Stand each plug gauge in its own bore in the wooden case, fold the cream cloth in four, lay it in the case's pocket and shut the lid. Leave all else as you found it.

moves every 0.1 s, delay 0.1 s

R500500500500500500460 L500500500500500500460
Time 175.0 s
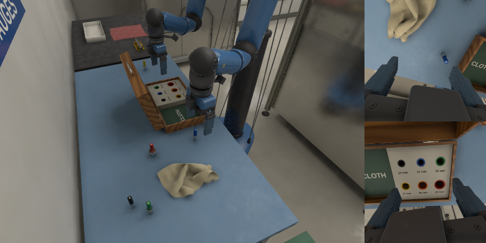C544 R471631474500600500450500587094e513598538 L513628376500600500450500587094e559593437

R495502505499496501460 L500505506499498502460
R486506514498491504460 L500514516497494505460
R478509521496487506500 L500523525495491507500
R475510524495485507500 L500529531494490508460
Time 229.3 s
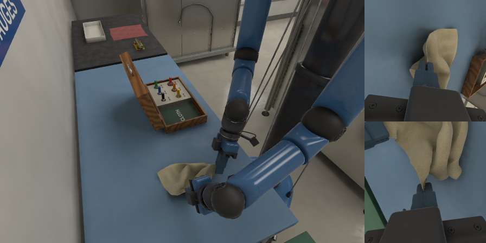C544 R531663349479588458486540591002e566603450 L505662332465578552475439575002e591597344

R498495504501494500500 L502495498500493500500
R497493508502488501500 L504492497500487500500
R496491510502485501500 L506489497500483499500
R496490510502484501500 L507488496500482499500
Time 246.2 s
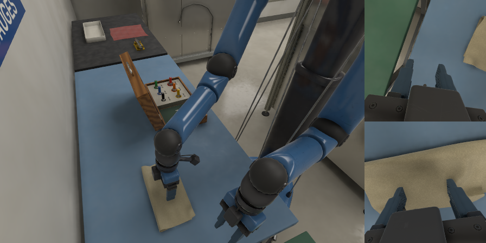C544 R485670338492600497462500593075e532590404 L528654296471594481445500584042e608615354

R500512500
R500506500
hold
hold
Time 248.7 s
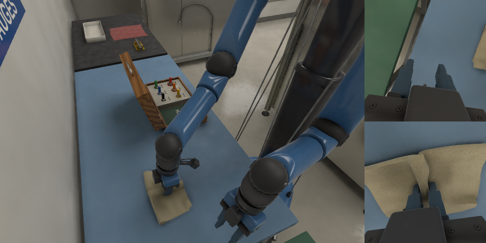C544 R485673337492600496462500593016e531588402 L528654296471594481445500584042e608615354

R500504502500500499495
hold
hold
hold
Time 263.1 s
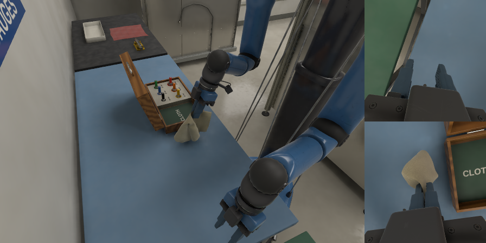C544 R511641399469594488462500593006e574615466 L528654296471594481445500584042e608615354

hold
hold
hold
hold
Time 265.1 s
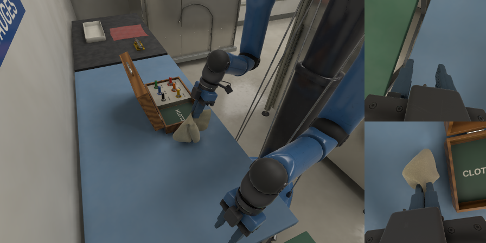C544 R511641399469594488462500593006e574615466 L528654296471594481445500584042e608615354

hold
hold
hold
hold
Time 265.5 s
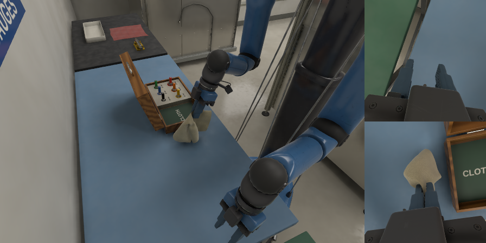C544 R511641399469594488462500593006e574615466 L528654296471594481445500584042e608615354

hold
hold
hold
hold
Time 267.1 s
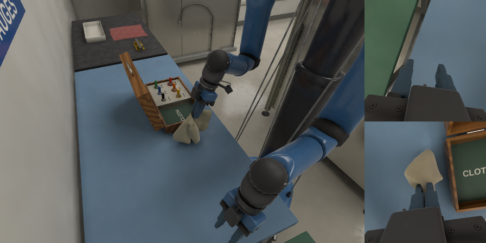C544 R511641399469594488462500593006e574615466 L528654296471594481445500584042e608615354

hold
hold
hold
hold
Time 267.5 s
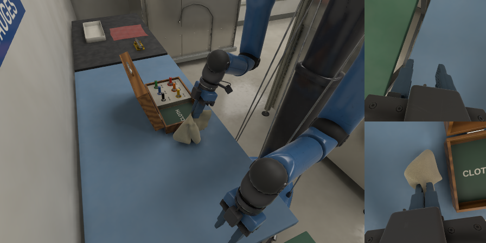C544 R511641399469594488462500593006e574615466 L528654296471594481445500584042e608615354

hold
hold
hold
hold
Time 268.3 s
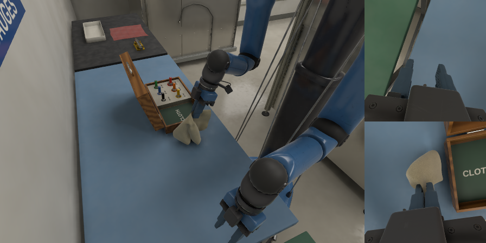C544 R511641399469594488462500593006e574615466 L528654296471594481445500584042e608615354

hold
hold
hold
hold
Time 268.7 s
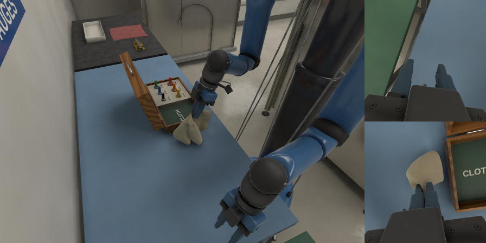C544 R511641399469594488462500593006e574615466 L528654296471594481445500584042e608615354

hold
hold
hold
hold
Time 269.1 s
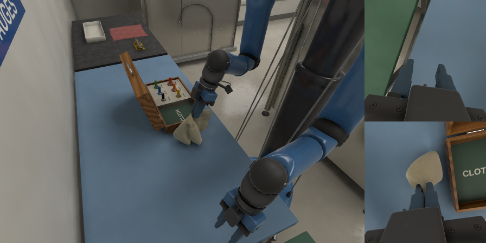C544 R511641399469594488462500593006e574615466 L528654296471594481445500584042e608615354

hold
hold
hold
hold
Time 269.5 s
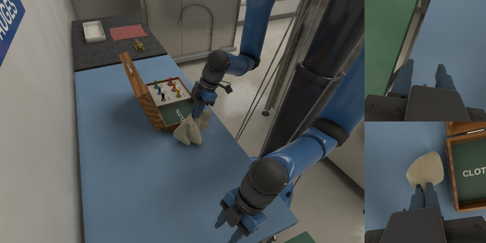C544 R511641399469594488462500593006e574615466 L528654296471594481445500584042e608615354

hold
hold
hold
hold
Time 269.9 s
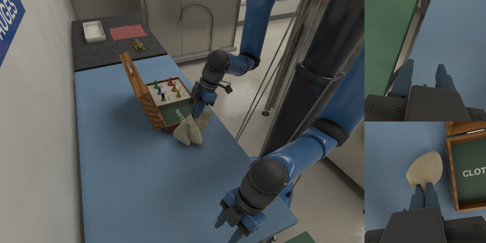C544 R511641399469594488462500593006e574615466 L528654296471594481445500584042e608615354

hold
hold
hold
hold
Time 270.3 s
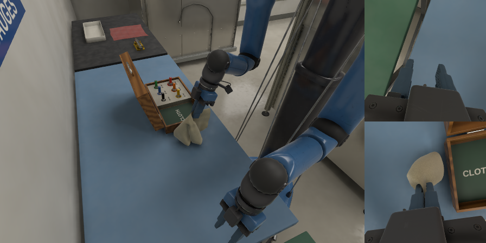C544 R511641399469594488462500593006e574615466 L528654296471594481445500584042e608615354

hold
hold
hold
hold
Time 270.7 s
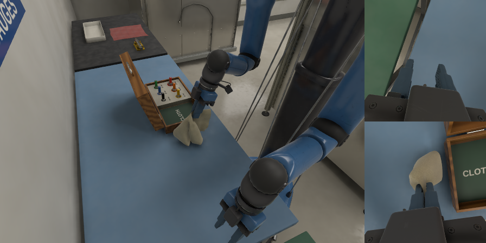C544 R511641399469594488462500593006e574615466 L528654296471594481445500584042e608615354

hold
hold
hold
hold
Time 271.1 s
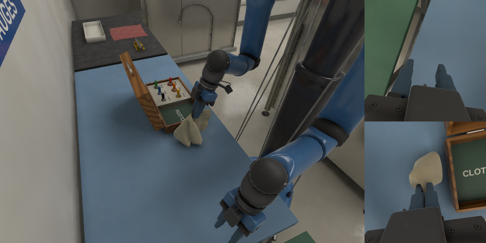C544 R511641399469594488462500593006e574615466 L528654296471594481445500584042e608615354

hold
hold
hold
hold
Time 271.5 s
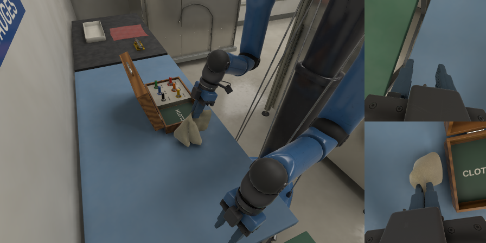C544 R511641399469594488462500593006e574615466 L528654296471594481445500584042e608615354

hold
hold
hold
hold
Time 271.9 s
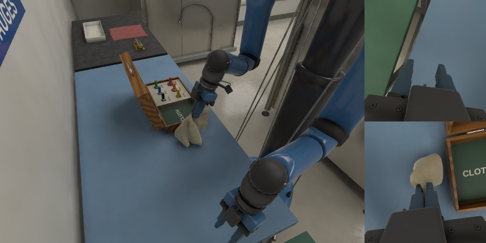C544 R511641399469594488462500593006e574615466 L528654296471594481445500584042e608615354

hold
hold
hold
hold
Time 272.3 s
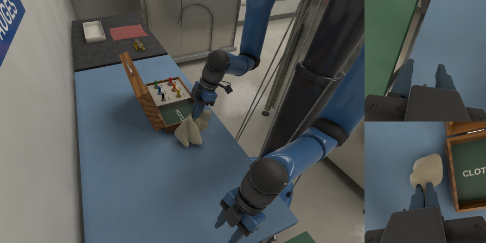C544 R511641399469594487462500593006e574615466 L528654296471594481445500584042e608615354

hold
hold
hold
hold
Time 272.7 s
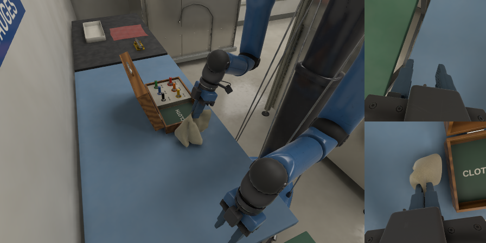C544 R511641399469594488462500593006e574615466 L528654296471594481445500584042e608615354

hold
hold
hold
hold
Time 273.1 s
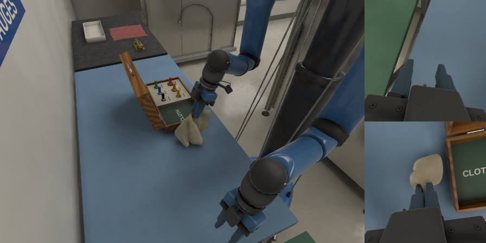C544 R511641399469594488462500593006e574615466 L528654296471594481445500584042e608615354

hold
hold
hold
hold
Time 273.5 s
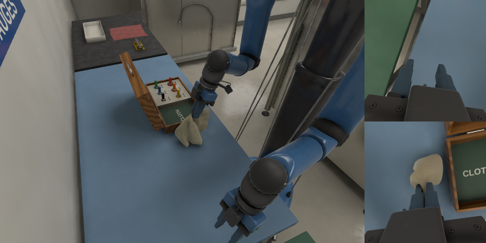C544 R511641399469594488462500593006e574615466 L528654296471594481445500584042e608615354

hold
hold
R500497500 L500499502499501501490
R499486499 L497498512497503504500
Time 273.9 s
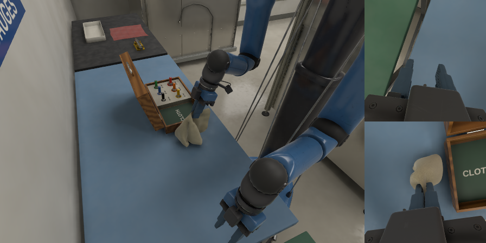C544 R511641399469594488462500593006e574615466 L528654296471594481445500584042e608615354

R497473496 L495497524496506508500
R493468489 L494496533494508511500
R489469481 L493495537493509512500
R484477473 L492495539494509513500
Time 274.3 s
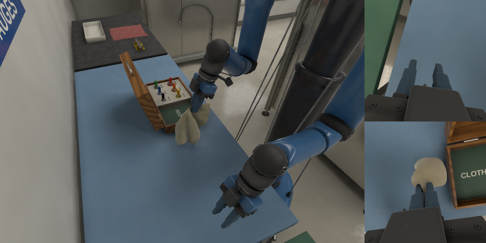C544 R509629396468594487462500593006e569616459 L526652308457588477454500589032e616616360

R480486468500500501500 L491495539495509514500
R478491465 L492495539495509514500
R478493465499500501500 L492494540495509515500
R478494466 L492494540496510515500
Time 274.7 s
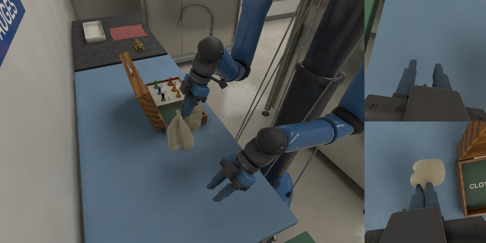C544 R500623381468594487463499593006e558614444 L522650325438575477466500594032e631615367

R479495465 L493494540496510515500
R479495465 L493494541497509515500
R478494465499499501500 L493495540497509514500
R478494465 L493495535498508512500
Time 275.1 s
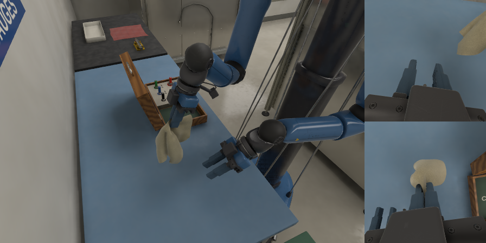C544 R490621366467594487463500593006e549610430 L518647343420558483479500598032e643612367

R479495466500500501500 L495496529499507510500
R481495470 L497498516500504506500
R485496475499500501500 L499500505
R491497486 L500499501500501501500
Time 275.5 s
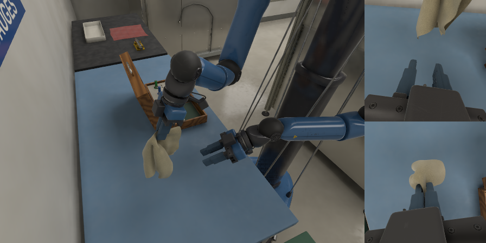C544 R481619351466593487462499593006e541603418 L516646353413547489487500599032e647611364

hold
hold
R501500501 L500500501
hold
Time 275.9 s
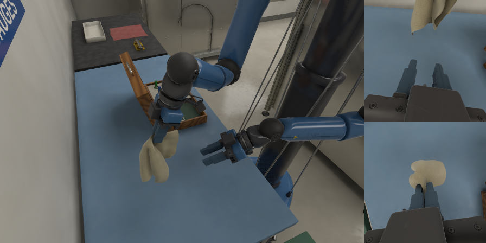C544 R480618349466593486462500593006e540601416 L517646353412547489488500599032e648611364

hold
hold
hold
hold
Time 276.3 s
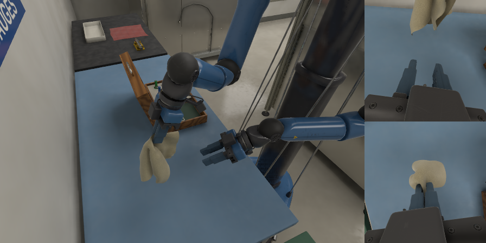C544 R480618349466593486462500593006e540601416 L516646353412547489488500599032e648611364

hold
hold
hold
hold
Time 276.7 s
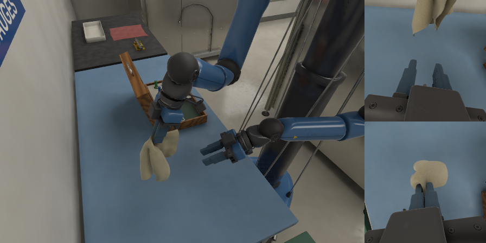C544 R480618349466593486462500593006e540601416 L517646353412547489488500599032e648611364

hold
hold
hold
hold
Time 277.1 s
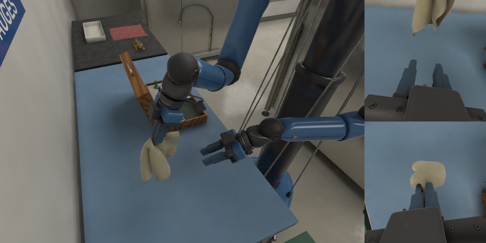C544 R480618349466593486462500593006e540601416 L516646353412547489488500599032e648611364

hold
hold
hold
hold
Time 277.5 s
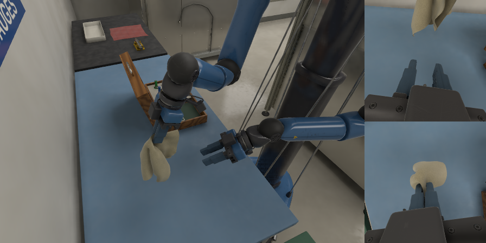C544 R480618349466593486462500593006e540601416 L516646353412547489488500599032e648611364

hold
hold
hold
hold
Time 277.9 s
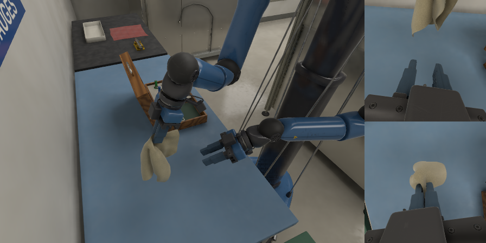C544 R480618349466593486462500593006e540601416 L517646353412547489488500599032e648611364

hold
hold
hold
hold
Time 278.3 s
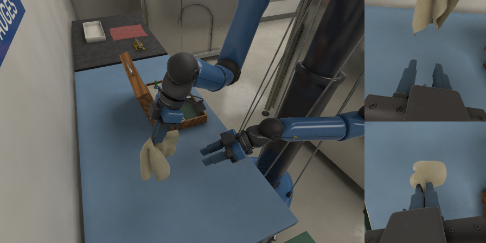C544 R480618349466593486462500593006e540601416 L516646353412547489488500599032e648611364

hold
hold
hold
hold
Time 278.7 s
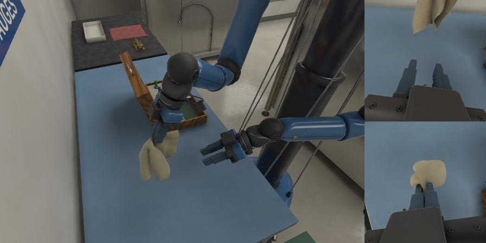C544 R480618349466593486462500593006e540601416 L516646353412547489488500599032e648611364

hold
hold
hold
hold
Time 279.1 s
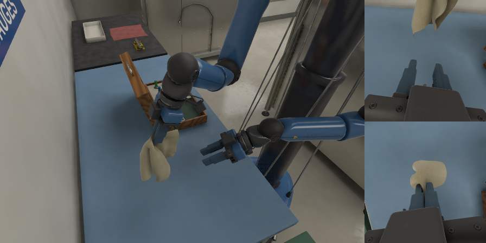C544 R480618349466593486462500593006e540601416 L516646353412547489488500599032e648611364

hold
hold
hold
hold
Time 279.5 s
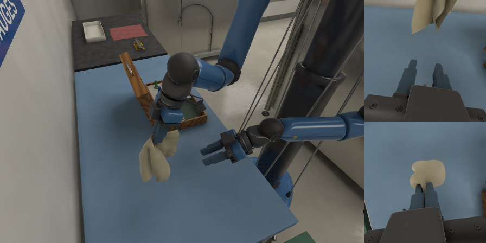C544 R480618349466593486462500593006e540601416 L516646353412547489488500599032e648611364

hold
hold
hold
hold
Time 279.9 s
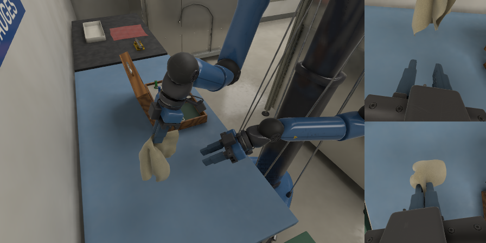C544 R480618349466593486462500593006e540601416 L516646353412547489488500599032e648611364

hold
hold
hold
hold
